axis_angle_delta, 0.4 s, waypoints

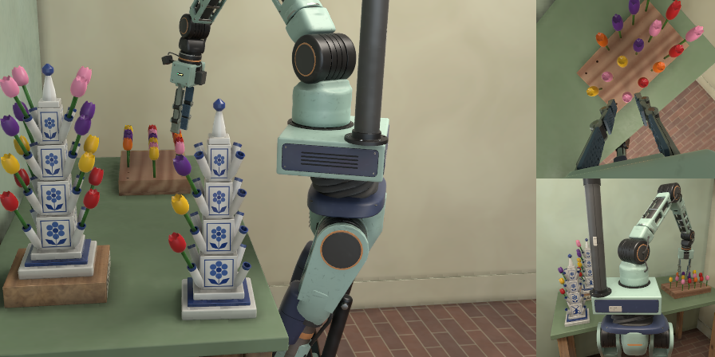R 474 -354 187, 16 -2 -99, -14 -99 0, 42. Base. Camera -147 1579 643, 17 -94 -29, -98 -19 3

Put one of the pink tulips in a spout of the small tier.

position: 0.1 -0.1 -6.5; rotation: -0.72 -0.60 -0.36 0.6
base: 0.0 0.0 0.0
